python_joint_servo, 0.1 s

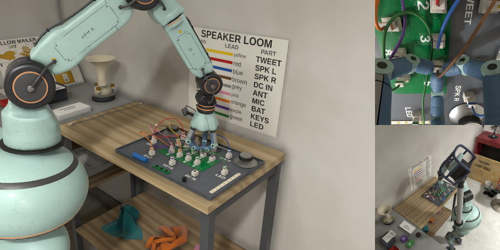R joints 24 43 100 12 34 -5, 462 -193 34, 1 8 -100, 87 -49 -3, 7, tips 0 -13 133, 10 9 134, -6 3 130. Torso joints 306. Base. Camera -412 -900 603, 69 61 -39, 67 -74 2
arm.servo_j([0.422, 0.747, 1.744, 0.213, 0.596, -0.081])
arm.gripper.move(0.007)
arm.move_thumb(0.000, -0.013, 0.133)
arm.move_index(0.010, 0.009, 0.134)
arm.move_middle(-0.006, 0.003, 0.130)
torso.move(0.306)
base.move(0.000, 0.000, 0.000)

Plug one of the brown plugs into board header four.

arm.servo_j([0.428, 0.741, 1.739, 0.210, 0.609, -0.083])
arm.gripper.move(0.000)
arm.move_thumb(0.000, -0.009, 0.130)
arm.move_index(0.005, 0.003, 0.129)
arm.move_middle(-0.007, 0.003, 0.130)
